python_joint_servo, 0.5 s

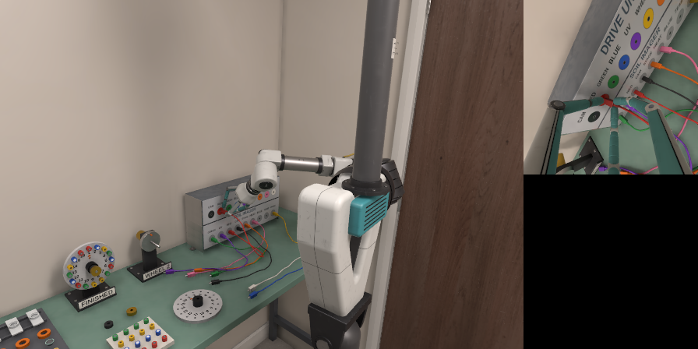R joints 64 65 -64 115 -139 68 59, 646 -289 165, 74 -8 -67, -67 6 -74, 18, tips 0 -22 199, 13 5 202, -1 9 199. Torso joints 400. Base. Camera -272 614 716, 61 -74 -29, -77 -64 2
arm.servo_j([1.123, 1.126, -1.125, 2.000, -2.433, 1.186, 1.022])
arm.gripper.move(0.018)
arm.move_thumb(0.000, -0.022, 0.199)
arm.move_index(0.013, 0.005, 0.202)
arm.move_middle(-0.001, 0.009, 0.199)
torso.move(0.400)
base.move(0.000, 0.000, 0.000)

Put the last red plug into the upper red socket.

arm.servo_j([1.133, 1.097, -1.122, 1.951, -2.432, 1.175, 0.998])
arm.gripper.move(0.006)
arm.move_index(-0.008, -0.006, 0.194)
arm.move_middle(0.005, 0.001, 0.196)
